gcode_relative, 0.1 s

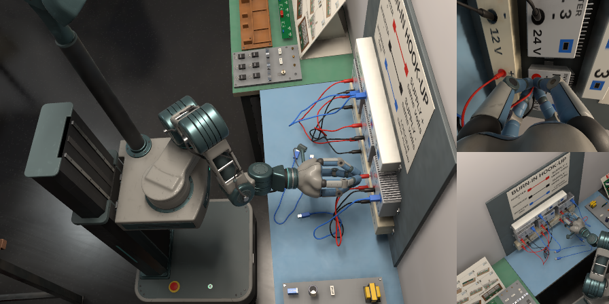R 614 -24 182, 98 6 -18, 17 -70 70, 4, tips 0 -10 159, 11 0 159, 0 12 158, -10 0 159. Base. Camera 469 -579 1377, -15 48 -87, 99 3 -16

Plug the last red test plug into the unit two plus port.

G91 G1 X3.7 Y0.1 Z0.1 A0.0 B0.0 C0.0 S0.0
M100 (thumb) 0.0 11.8 -8.8
M100 (index) -16.5 0.0 -14.7
M100 (middle) 0.0 -16.5 -14.4
M100 (ring) 16.4 0.0 -15.1
